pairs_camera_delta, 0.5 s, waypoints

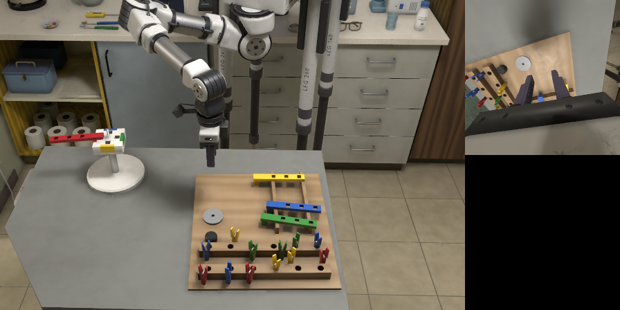R -56 5 1334, 0 76 65, 5 -65 76, 36. Base. Camera 1030, 0 -76 -64

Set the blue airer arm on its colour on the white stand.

position x=+184 y=+75 z=-8 rotation rx=+0.1 ry=+2.5 rz=+2.2 | base forward=+0 left=+0 turn_left=+0.0
